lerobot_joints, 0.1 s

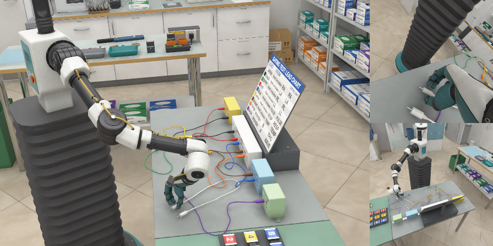R joints -1 61 57 92 -100 -128, 193 -584 22, -8 0 -100, -15 99 1, 21, tips 15 29 124, 24 65 125, 6 65 125, -10 40 66, -21 39 60. Torso joints 451. Base. Camera -387 -1718 969, 44 78 -44, 85 -52 -6
{"j1.pos": -1.4, "j2.pos": 61.0, "j3.pos": 57.5, "j4.pos": 92.0, "j5.pos": -100.4, "j6.pos": -127.9, "grip.pos": 22, "thumb_x.pos": 15.2, "thumb_y.pos": 28.6, "thumb_z.pos": 124.3, "index_x.pos": 24.0, "index_y.pos": 64.8, "index_z.pos": 125.4, "middle_x.pos": 6.4, "middle_y.pos": 65.2, "middle_z.pos": 124.9, "ring_x.pos": -9.8, "ring_y.pos": 40.2, "ring_z.pos": 65.9, "little_x.pos": -20.9, "little_y.pos": 38.8, "little_z.pos": 59.7, "t1.pos": 450.7, "forward.pos": 0.0, "left.pos": 0.0, "turn_left.pos": 0.0}

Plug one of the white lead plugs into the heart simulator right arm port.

{"j1.pos": 0.5, "j2.pos": 59.3, "j3.pos": 55.3, "j4.pos": 89.3, "j5.pos": -100.9, "j6.pos": -129.2, "grip.pos": 22, "thumb_x.pos": 15.2, "thumb_y.pos": 28.8, "thumb_z.pos": 124.3, "index_x.pos": 23.7, "index_y.pos": 65.7, "index_z.pos": 125.4, "middle_x.pos": 6.6, "middle_y.pos": 65.5, "middle_z.pos": 124.9, "ring_x.pos": -9.9, "ring_y.pos": 40.2, "ring_z.pos": 65.5, "little_x.pos": -20.6, "little_y.pos": 38.7, "little_z.pos": 59.7, "t1.pos": 450.7, "forward.pos": 0.0, "left.pos": 0.0, "turn_left.pos": 0.0}
